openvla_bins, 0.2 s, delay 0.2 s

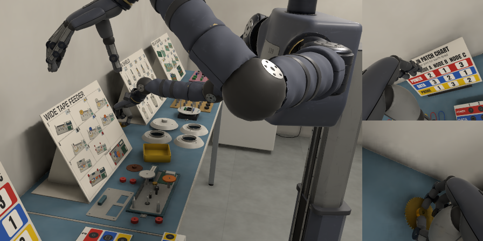R -259 21 1823, -8 94 34, -87 -23 43, 4, tips 18 33 106, 19 61 108, 6 43 66, -10 41 59, -21 39 53. L -182 -107 815, -7 93 35, 99 3 12, 96, tips 15 12 123, 21 -106 124, 4 -106 125, -13 -107 122, -28 -104 102. Base. Camera 699, 7 -93 -35

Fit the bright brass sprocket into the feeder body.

152 138 102 129 124 125 0 128 128 128 128 128 128 128 129 127 128 129 127 128 128 128 128 128 128 128 128 128 255 128 128 128 128 128 128 128 128 128 128 128 128 128 128 128 128 128 128
